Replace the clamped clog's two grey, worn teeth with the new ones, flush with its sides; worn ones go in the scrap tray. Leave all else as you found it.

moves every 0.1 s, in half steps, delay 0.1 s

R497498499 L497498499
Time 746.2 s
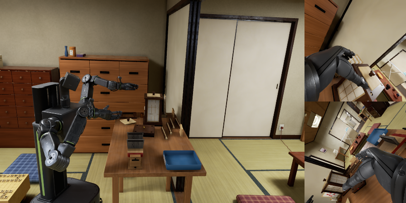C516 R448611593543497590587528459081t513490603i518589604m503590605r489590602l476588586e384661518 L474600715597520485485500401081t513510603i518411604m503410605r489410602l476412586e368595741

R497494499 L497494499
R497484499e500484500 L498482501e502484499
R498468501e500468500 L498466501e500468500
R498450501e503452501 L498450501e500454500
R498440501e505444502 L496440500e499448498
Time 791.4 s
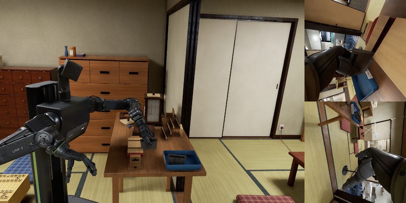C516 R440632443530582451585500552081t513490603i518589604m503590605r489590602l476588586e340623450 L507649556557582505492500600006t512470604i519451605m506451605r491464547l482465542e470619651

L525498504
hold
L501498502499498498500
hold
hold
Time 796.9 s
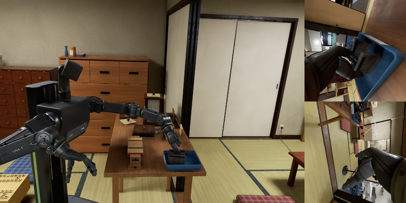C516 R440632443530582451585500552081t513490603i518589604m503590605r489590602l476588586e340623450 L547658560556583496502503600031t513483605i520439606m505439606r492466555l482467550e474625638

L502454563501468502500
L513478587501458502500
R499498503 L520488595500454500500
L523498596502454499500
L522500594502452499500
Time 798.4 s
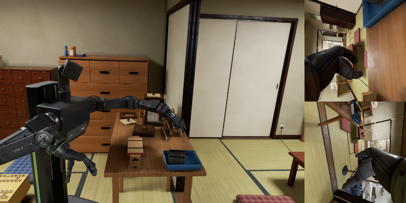C516 R440632443530582451585500552081t513490603i518589604m503590605r489590602l476588586e340623450 L559651617534583545419501559031t513483605i520439606m505439606r492466555l482467550e467617658

L525500595502454499500
L525500595503454501500
L523500596503454501500e513492478
L523500592502454499500e512490474
L520498582502458499500
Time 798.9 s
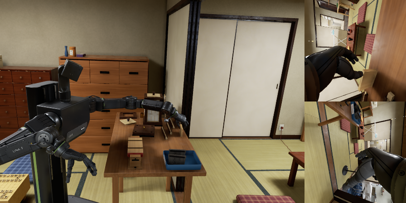C516 R440632443530582451585500552081t513490603i518589604m503590605r489590602l476588586e340623450 L564652638515582554404500527031t513483605i520439606m505439606r492466555l482467550e468617656

L517498570502466499500
L514498555502472499500
L510500545502478499500
L506498528
L501498515500494500500
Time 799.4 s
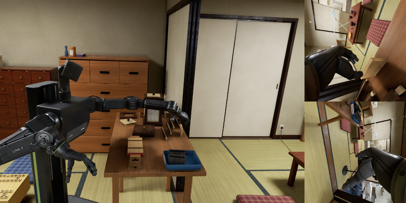C516 R440632443530582451585500552081t513490603i518589604m503590605r489590602l476588586e340623450 L567652652502582557400500503031t513483605i520439606m505439606r492466555l482467550e471616650

hold
hold
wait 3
L496524501
L493546505
L493562509500498500500
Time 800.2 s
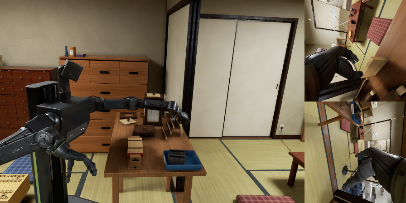C516 R440632443530582451585500552081t513490603i518589604m503590605r489590602l476588586e340623450 L567654653501582557400500502031t513483605i520439606m505439606r492466555l482467550e471616649

L494558513
L496556512
L496550512
L499534509
L498518505
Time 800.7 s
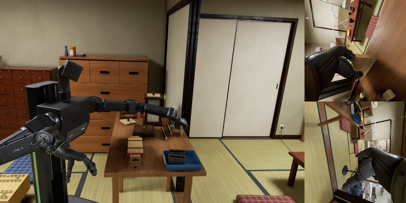C516 R440632443530582451585500552081t513490603i518589604m503590605r489590602l476588586e340623450 L567666655500582557400500501031t513483605i520439606m505439606r492466555l482467550e471622650

hold
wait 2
L498498501
Lt500495500i500503500m500503500
Lt500493500i500506500m500506500
Li500506500
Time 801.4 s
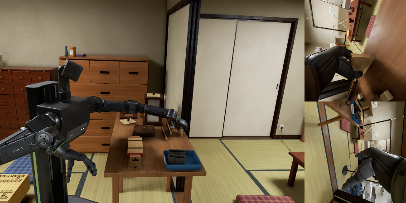C516 R440632443530582451585500552081t513490603i518589604m503590605r489590602l476588586e340623450 L567668656501582557400500501027t513480605i520441606m505440606r492466555l482467550e471623649

Lt500494500i500506500m500506500
Lt500494500i500506500m500506500
Lt500494500i500506500m500506500
Lt500494500i500506500m500506500
Lt500499499i500506499
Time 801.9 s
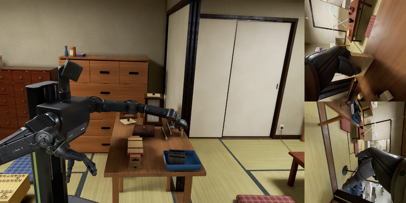C516 R440632443530582451585500552081t513490603i518589604m503590605r489590602l476588586e340623450 L567668656501582557400500501010t513472605i520450606m505449606r492466555l482467550e471623649

Lt500494498i500502499m500502499
Lt501489496i499503498m500503497r500500498l500500498
Li499502499m500502498
Li499504499m500504498r500500497
Lt500491498l501500498
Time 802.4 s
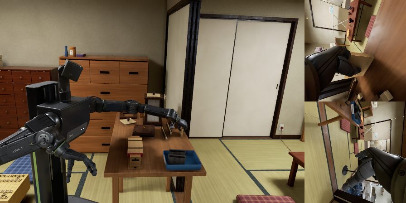C516 R440632443530582451585500552081t513490603i518589604m503590605r489590602l476588586e340623450 L567668656501582557400500501008t513471604i520450606m505450605r492466554l482467548e471623649

hold
Li499505498r500500498l501500498
hold
hold
Lr500499498l500499499
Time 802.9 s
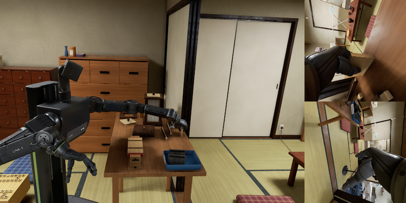C516 R440632443530582451585500552081t513490603i518589604m503590605r489590602l476588586e340623450 L567668656501582557400500501008t513471605i520451605m506450605r492466551l483467546e471623649

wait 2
L498494501
L498476501
L497452499
L498426488
L496408478
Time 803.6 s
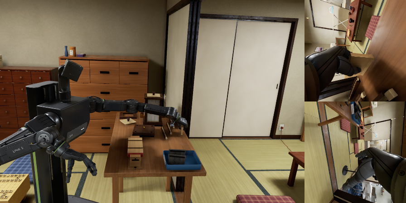C516 R440632443530582451585500552081t513490603i518589604m503590605r489590602l476588586e340623450 L567663656501582557400500501008t513471605i520451605m506450605r492465549l482466545e471621650

L498402471e507452489
L498410471t502491497l500499499e507456485
L497438480
hold
L497490499
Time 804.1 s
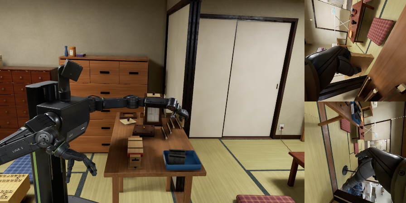C516 R440632443530582451585500552081t513490603i518589604m503590605r489590602l476588586e340623450 L567646650501582557400500501008t513471605i520451605m506450605r492465549l482465544e471613649

hold
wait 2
L483496483500508500500
L465496464501516497500
L444494442501526497500
L431492428499532498500
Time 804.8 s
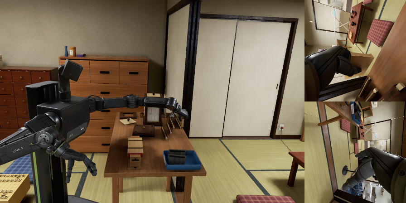C516 R440632443530582451585500552081t513490603i518589604m503590605r489590602l476588586e340623450 L565645647503582557400500505008t513471605i520451605m506450605r492465549l482465544e470613652

L419492413499540498500
L409492404499544498500
L405492399499546498500e471498547
L402490397499546498500
L404490395499546498500
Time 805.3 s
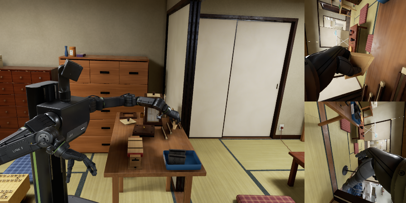C516 R440632443530582451585500552081t513490603i518589604m503590605r489590602l476588586e340623450 L549643629522581554406503533008t513471605i520451605m506450605r492465549l482465544e463614665

L404490395499546498500
L404490395499548498500
L404490397499548498500
L402490397499548498500e502496499
L404490397499548498500e507492491
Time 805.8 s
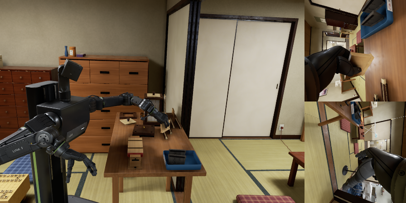C516 R440632443530582451585500552081t513490603i518589604m503590605r489590602l476588586e340623450 L529641606541580544423505564008t513471605i520451605m506450605r492465549l482465544e460614669

L404492395499548498500e515492482
L404492397499548498500
L404492397499548496500
L404490397499548496500
L404490397499548498500
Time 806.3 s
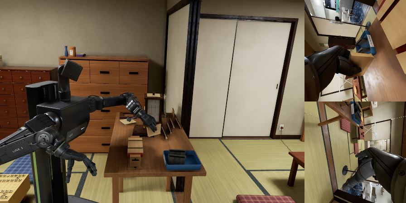C516 R440632443530582451585500552081t513490603i518589604m503590605r489590602l476588586e340623450 L509639583556579526450506586008t513471605i520451605m506450605r492465549l482465544e463613666

L408490400501546497500e529494447
L419492413499540498500e527492452
L432494427499534498500t500491498
L444494442499528498500
L456494455499522498500
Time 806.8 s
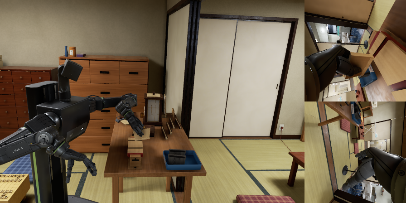C516 R440632442530582451586500552081t513490603i518589604m503590605r489590602l476588586e340623450 L491638562563577508479507598008t513471605i520451605m506450605r492465549l482465544e469612655

L473496472499514498500
L485498488500508500500
hold
hold
hold
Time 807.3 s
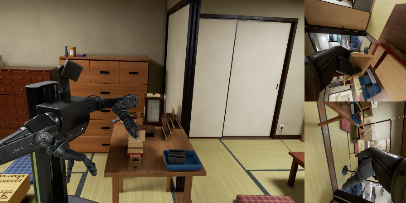C516 R440632442530582451585500552081t513490603i518589604m503590605r489590602l476588586e340623450 L486637555564577501490507599008t513471605i520451605m506450605r492465549l482465544e471612651

L501498497 B499500501
L505498490498502501500 B497500505
L510498481498504501500 B493499511
L514498474500506500500 B491498515
L514498469499508498500 B489498517
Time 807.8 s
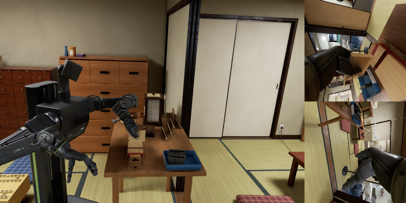C516 R441632444530582452585500553081t513490603i518589604m503590605r489590602l476588586e340623450 L486637555563577501490507599008t513471605i520451605m506450605r492465549l482465544e469612652

L515498467499508498500 B490498517
L515500471500508500500 B491498514
L511500479500506500500 B494499510
L506500487
L502498495
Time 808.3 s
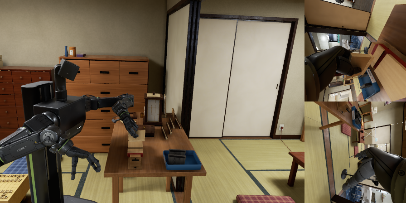C516 R442632449533582453582500558081t513490603i518589604m503590605r489590602l476588586e342623450 L485637556564577501490507599008t513471605i520451605m506450605r492465549l482465544e462612652

L503498497 B499500501
L502498495500502500500 B498499504
L502498493 B497499506
L502498489500504500500 B496499507
L507498485 B494499508
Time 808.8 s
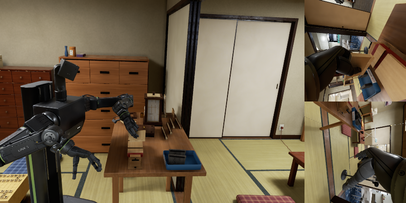C516 R443632450534582454581500559081t513490603i518589604m503590605r489590602l476588586e343623449 L486637555564577501490507599008t513471605i520451605m506450605r492465549l482465544e461612652

L508498482499504498500 B494499509
L509498479499506498500 B493499511
L511500477 B493499512
L514500474498506501500 B492499513
L513498472498506501500 B491498514
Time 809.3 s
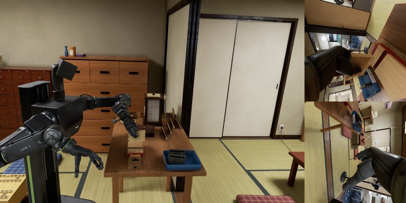C516 R444632453535582455579500561081t513490603i518589604m503590605r489590602l476588586e344623449 L485637556564577501490507599008t513471605i520451605m506450605r492465549l482465544e456612652

L514498469500508500500 B491498515
L514496469499508498500 B490498516
L517498466499508498500 B490498516
L518498468500508500500t500490497i500504499m499503499e509494471 B489498517
L517498464500510500500e509492467 B490498517
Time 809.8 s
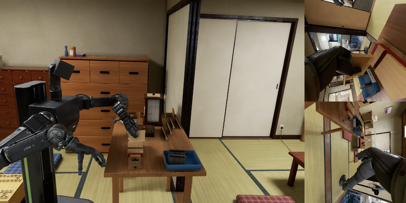C516 R446632458538582457575500566081t513490603i518589604m503590605r489590602l476588586e346623449 L485637556564577502489507599008t513471605i520451605m506450605r492465549l482465544e449613652

L517498464500508500500 B489498518
L516500462497510499500 B489498518
L516498462497508499500 B489498518
L517498464499508498500 B490498517
L517498464500508500500 B489498517
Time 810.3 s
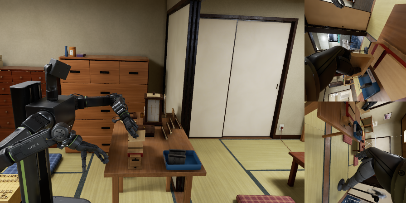C516 R448632464540582460571500571081t513490603i518589604m503590605r489590602l476588586e349623448 L485637556564577501489507599008t513471605i521451606m505450606r492465549l482465544e441612651

L517498466500508500500 B489498517
L515498467500508500500 B490498516
L515498467499508498500 B491498515
L516500468500508500500 B491499515
L515498471498508501500 B491499514
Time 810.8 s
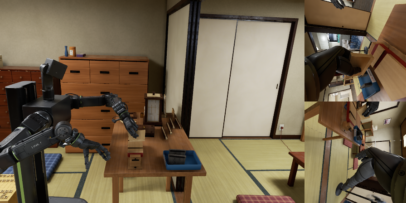C516 R449632470543582462567500575081t513490603i518589604m503590605r489590602l476588586e351623448 L485637556564577502489507599008t513471605i521451606m505450606r492465549l482465544e433612649

L512496474 B492499513
L511496477499506498500 B493498512
L509500478 B494498511
L508500480499506498500 B494499509
L507498485t502491497i498505499 B495499508
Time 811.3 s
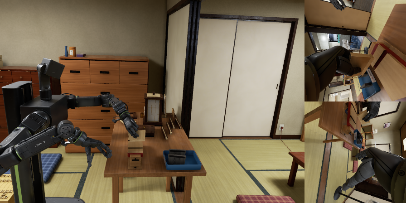C516 R450632475545582464563500578081t513490603i518589604m503590605r489590602l476588586e354623448 L486637556564577501489507599008t513471605i521451606m505450606r492465549l482465544e427612646

L505496490 B496499506
L504498492500502500500 B497500505
L501500491 B498500503
L500498496 B499500502
hold
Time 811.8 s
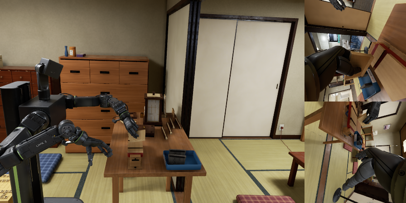C516 R450632477545582465561500579081t513490603i518589604m503590605r489590602l476588586e354623448 L486637556564577501490507599008t513471605i520450606m505450606r492465549l482465544e424612645

hold
hold
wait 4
Lt500491498i499506498
hold
hold
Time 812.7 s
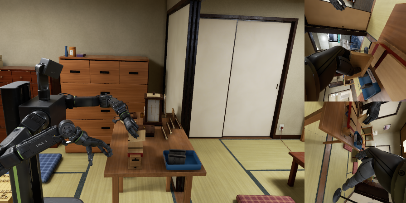C516 R450632477545582465561500579081t513490603i518589604m503590605r489590602l476588586e354623448 L486637555564577501490507599008t513471605i520450606m505450606r492465549l482465544e424612645

hold
hold
hold
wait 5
L471504498
L443508496
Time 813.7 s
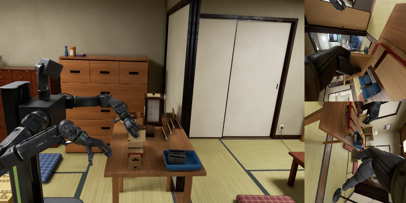C516 R450632477545582465561500579081t513490603i518589604m503590605r489590602l476588586e354623448 L486637555564577501490507599008t513471605i520451606m505450606r492465549l482465544e424612645

L412514492
L396518489500502500500
L387520488
L386524487
L400528490
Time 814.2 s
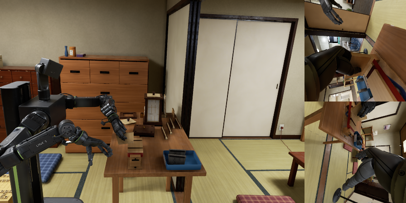C516 R450632477545582465561500579081t513490603i518589604m503590605r489590602l476588586e354623448 L466641553564577501490507599008t513471605i520451606m505450606r492465549l482465544e423614649

L423534492
L463540497e499520498
L496542500
L511530502500502500500
hold
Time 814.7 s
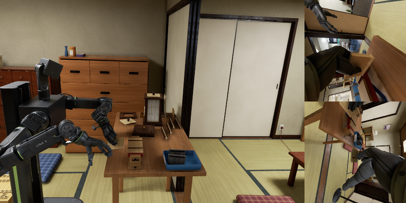C516 R450632477545582465561500579081t513490603i518589604m503590605r489590602l476588586e354623448 L456649551564577501490507599008t513471605i520451606m505450606r492465549l482465544e423619649

hold
hold
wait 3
L503498503501500504500
L508498505502500506500
L513498506503500508500
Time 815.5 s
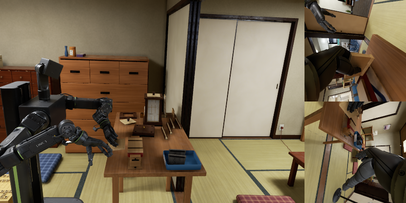C516 R450632477545582465561500579081t513490603i518589604m503590605r489590602l476588586e354623448 L457650552564577500491507599008t513471605i520451606m505450606r492465549l482465544e423620649

L512498508503500508500
L507498506
hold
hold
hold
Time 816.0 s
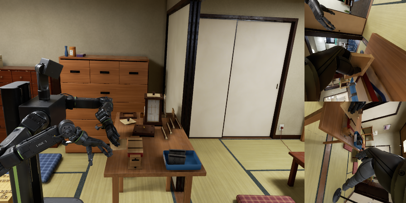C516 R450632477545582465561500579081t513490603i518589604m503590605r489590602l476588586e354623448 L459650553560580502491505599008t513471605i520451606m505450606r492465549l482465544e423618649

hold
L501498504
L505498502
L510498503
L511498502
L512498504
L510498505
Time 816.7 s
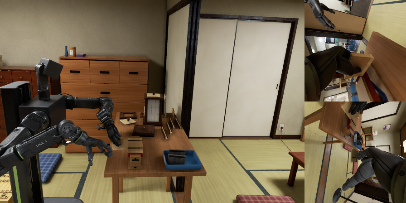C516 R450632477545582465561500579081t513490603i518589604m503590605r489590602l476588586e354623448 L461650553560580502491505599008t513471605i520451606m505450606r492465549l482465544e423618649

L512498504501500502500
L512498504
L513496501499500503500
L511496502499500503500
hold
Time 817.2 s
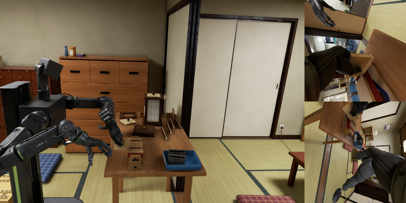C516 R450632477545582465561500579081t513490603i518589604m503590605r489590602l476588586e354623448 L464650553559581501491505599008t513471605i520451606m505450606r492465549l482465544e423618649

hold
hold
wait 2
Lt500495499i500503499m500502500
Lt500499500i500501500m500501500
Lt500501500i500499500m500499500
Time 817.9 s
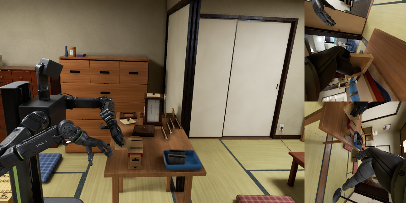C516 R450632477545582465561500579081t513490603i518589604m503590605r489590602l476588586e354623448 L465650553559581501491505599008t513471605i520451606m505450606r492465549l482465544e423618649

Lt500501500i500498500m500498500
Lt500502500i500497500m500497500
Lt500503500i500497500m500497500
Lt500508499i499493499m500493499r500500502l500501502
Lt500510499i500491499m500491499r500501504l500501503
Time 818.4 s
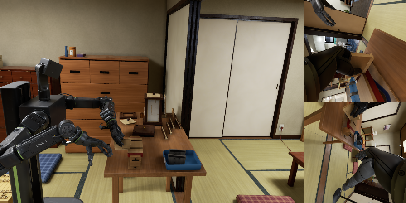C516 R450632477545582465561500579081t513490603i518589604m503590605r489590602l476588586e354623448 L465650553559581502491505599015t512474606i520447606m505446606r492465549l482465544e423618649

Lt500507499m500494499
Lr500501504l500500502
Li500499500r500500502
Lr500500502l500500501
Ll500500501
Ll500500501
Ll501501502
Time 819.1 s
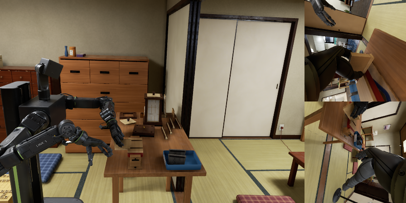C516 R450632477545582465561500579081t513490603i518589604m503590605r489590602l476588586e354623448 L465650553559581502491505599032t512483605i520439605m505439605r492466555l482467549e423618649

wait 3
L468498499
L435498498
L415502500502500493500
L416508503503500484500
L437520508507500472500
